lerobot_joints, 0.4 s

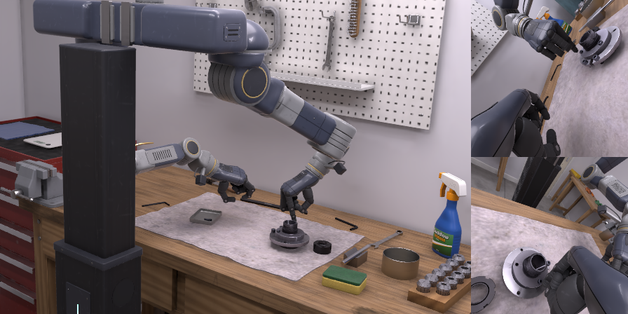R joints 17 62 -83 36 98 -93 -126, 491 -127 69, 0 0 -100, -79 61 0, 0, tips 21 44 80, 18 48 125, 6 44 74, -10 40 66, -22 39 60. L joints 56 -4 -63 93 29 -43 -62, 496 72 71, 42 1 -91, -61 74 -27, 8, tips 17 -30 106, 18 -64 108, 7 -43 74, -10 -40 66, -21 -39 60. Torso joints 788. Base. Camera -932 -957 677, 78 57 -26, 60 -80 4
{"right_j1.pos": 17.0, "right_j2.pos": 61.8, "right_j3.pos": -82.9, "right_j4.pos": 36.1, "right_j5.pos": 98.4, "right_j6.pos": -92.6, "right_j7.pos": -126.0, "right_grip.pos": 0, "right_thumb_x.pos": 20.9, "right_thumb_y.pos": 44.2, "right_thumb_z.pos": 80.4, "right_index_x.pos": 17.6, "right_index_y.pos": 47.8, "right_index_z.pos": 124.6, "right_middle_x.pos": 6.1, "right_middle_y.pos": 43.6, "right_middle_z.pos": 74.5, "right_ring_x.pos": -10.0, "right_ring_y.pos": 40.0, "right_ring_z.pos": 66.0, "right_little_x.pos": -22.1, "right_little_y.pos": 38.6, "right_little_z.pos": 59.7, "left_j1.pos": 56.5, "left_j2.pos": -3.8, "left_j3.pos": -63.0, "left_j4.pos": 92.7, "left_j5.pos": 28.7, "left_j6.pos": -42.6, "left_j7.pos": -62.4, "left_grip.pos": 8, "left_thumb_x.pos": 17.3, "left_thumb_y.pos": -30.3, "left_thumb_z.pos": 106.1, "left_index_x.pos": 17.9, "left_index_y.pos": -63.6, "left_index_z.pos": 108.1, "left_middle_x.pos": 6.6, "left_middle_y.pos": -43.1, "left_middle_z.pos": 74.0, "left_ring_x.pos": -10.1, "left_ring_y.pos": -40.0, "left_ring_z.pos": 65.8, "left_little_x.pos": -21.3, "left_little_y.pos": -38.7, "left_little_z.pos": 59.6, "t1.pos": 788.5, "forward.pos": 0.0, "left.pos": 0.0, "turn_left.pos": 0.0}

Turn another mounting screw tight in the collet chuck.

{"right_j1.pos": 16.7, "right_j2.pos": 61.7, "right_j3.pos": -82.9, "right_j4.pos": 35.5, "right_j5.pos": 98.2, "right_j6.pos": -92.4, "right_j7.pos": -126.1, "right_grip.pos": 0, "right_thumb_x.pos": 21.5, "right_thumb_y.pos": 43.9, "right_thumb_z.pos": 80.3, "right_index_x.pos": 17.1, "right_index_y.pos": 48.3, "right_index_z.pos": 124.4, "right_middle_x.pos": 6.1, "right_middle_y.pos": 43.6, "right_middle_z.pos": 74.4, "right_ring_x.pos": -10.1, "right_ring_y.pos": 40.0, "right_ring_z.pos": 65.9, "right_little_x.pos": -22.2, "right_little_y.pos": 38.5, "right_little_z.pos": 60.3, "left_j1.pos": 56.5, "left_j2.pos": -3.7, "left_j3.pos": -63.0, "left_j4.pos": 92.6, "left_j5.pos": 28.8, "left_j6.pos": -42.5, "left_j7.pos": -62.4, "left_grip.pos": 9, "left_thumb_x.pos": 17.3, "left_thumb_y.pos": -30.3, "left_thumb_z.pos": 106.1, "left_index_x.pos": 17.9, "left_index_y.pos": -63.0, "left_index_z.pos": 108.3, "left_middle_x.pos": 6.6, "left_middle_y.pos": -43.1, "left_middle_z.pos": 74.1, "left_ring_x.pos": -10.1, "left_ring_y.pos": -39.9, "left_ring_z.pos": 65.8, "left_little_x.pos": -21.0, "left_little_y.pos": -38.8, "left_little_z.pos": 59.6, "t1.pos": 788.5, "forward.pos": 0.0, "left.pos": 0.0, "turn_left.pos": 0.0}
